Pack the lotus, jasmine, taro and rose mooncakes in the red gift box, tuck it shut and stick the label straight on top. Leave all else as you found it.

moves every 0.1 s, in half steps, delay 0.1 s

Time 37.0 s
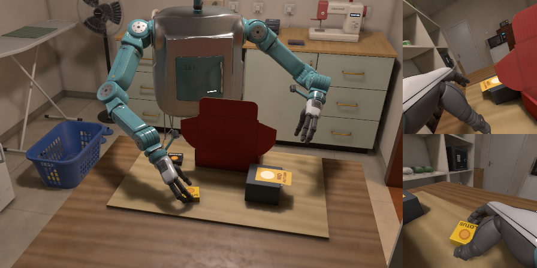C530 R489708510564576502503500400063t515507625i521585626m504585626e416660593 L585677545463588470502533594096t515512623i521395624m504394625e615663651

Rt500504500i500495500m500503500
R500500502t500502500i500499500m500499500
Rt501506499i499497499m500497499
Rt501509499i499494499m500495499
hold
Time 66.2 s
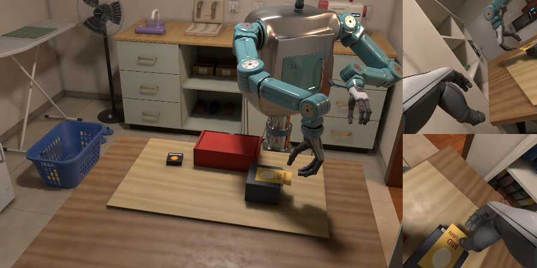C530 R577684510444582513580558481029t515525625i521569626m504569625e543628563 L648680580490589455484543589065t515493624i521413625m504413625e710664662

hold
hold
hold
hold
R494512500t500501500i500499500m500499500
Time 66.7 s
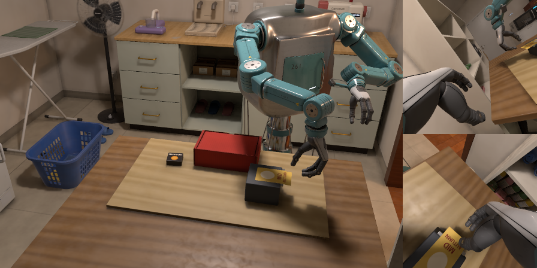C530 R578684509444582513580557482029t515525625i521569626m504569625e544628562 L649680581490589455484543589065t515493624i521413625m504413625e711664663

R484526502500502500500
R476538502
R474542502500502500500t500503500i500497500m500497500
R474534504t500505499i500497499m500498499
R477520506t500503500i500497500m500498500
